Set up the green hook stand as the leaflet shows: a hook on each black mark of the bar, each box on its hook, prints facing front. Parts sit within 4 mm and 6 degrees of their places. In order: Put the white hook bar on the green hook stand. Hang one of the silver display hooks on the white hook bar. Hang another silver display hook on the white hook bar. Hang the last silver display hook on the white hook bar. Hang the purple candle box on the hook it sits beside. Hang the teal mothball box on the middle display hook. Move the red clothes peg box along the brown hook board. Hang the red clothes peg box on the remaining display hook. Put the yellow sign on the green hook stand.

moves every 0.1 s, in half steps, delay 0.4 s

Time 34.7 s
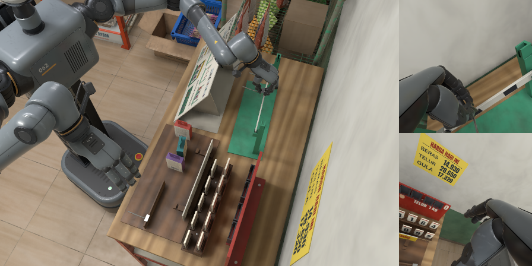C562 R450697338500600501580500439096t517487622i529606623m506607625r482607621e358700337 L559772442499600499403499526007t517466623i524443625m506442624r486458557e478730522

hold
L500502500501500501500i499510496m500505498
L500508497503502506500
L499510496504502507500
L500510497
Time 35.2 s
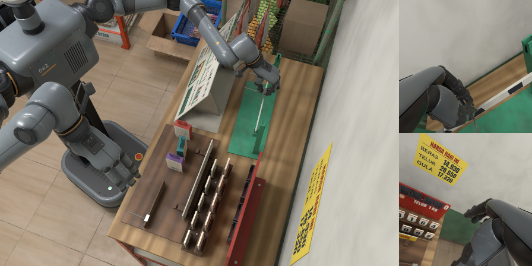C562 R450697338500600501580500439096t517487622i529606623m506607625r482607621e358700338 L560774443499600499403500525007t517466623i524443625m506442624r486458557e478730522

L501508499
L506508500
L506508500
L504508499
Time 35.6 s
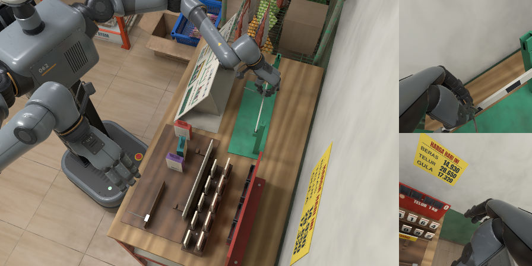C562 R450698338500600501580500439096t517487622i529606623m506607625r482607621e358700338 L560776442496600501404496526007t517466623i524443625m506442624r486458557e479730520

L501508499
L497510500499500496500
L496510501497500494500
L496510501497500494500
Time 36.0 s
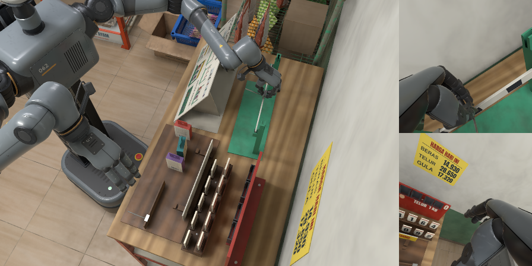C562 R450697338500600501580500439096t517487622i529606623m506607625r482607621e358700338 L561778442496600501404496526007t517466623i524443625m506442624r486458557e479731519

L497508503497500494500
L499512501
L500508500
hold
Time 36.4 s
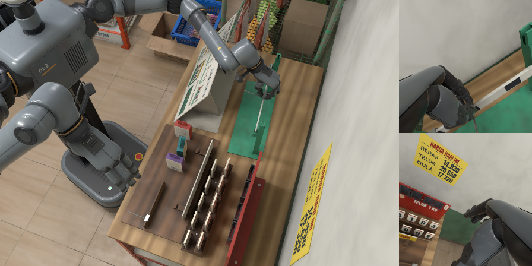C562 R450697338500600501580500439096t517487622i529606623m506607625r482607621e358700338 L560780442499600500404499526007t517466623i524443625m506442624r486458557e478732521

hold
L500502500t501491497i499506498m500503499
Lt500498500i500501500m500501500
Lt500501500i500499500m500499500
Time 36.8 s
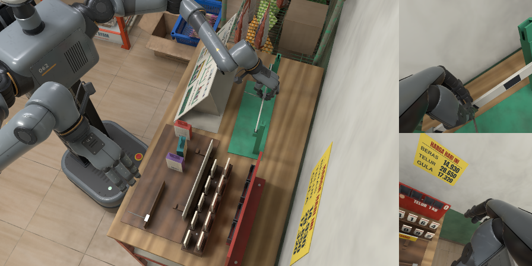C562 R450697338500600501580500439096t517487622i529606623m506607625r482607621e358700338 L560782442501600499404501526007t517466623i524443625m506442624r486458557e478733521

Lt500501500i500498500m500498500
Lt500502500i500498500m500498500
Lt500502500i500497500m500497500
Lt500505500i501494500m500495500r500501503
Lt500503500r500501505
Lr500501505
